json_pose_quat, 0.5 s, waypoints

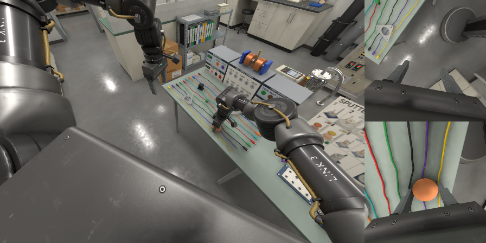R 592 -3 867, 0 0 -100, -97 25 0, 61. L 480 310 1182, 0 0 -100, -100 -1 0, 80. Base. Camera 115 30 1547, 51 23 -82, 41 -91 0
{"right": {"position": [0.592, -0.003, 0.867], "rotation": [0.000, -0.612, 0.791, 0.000], "gripper": 0.061}, "left": {"position": [0.480, 0.310, 1.182], "rotation": [0.001, -0.710, 0.704, 0.000], "gripper": 0.080}, "base": [0.000, 0.000, 0.000]}

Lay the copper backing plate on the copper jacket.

{"right": {"position": [0.592, -0.003, 0.884], "rotation": [0.001, -0.612, 0.791, 0.000], "gripper": 0.051}, "left": {"rotation": [0.001, -0.710, 0.704, 0.001]}}
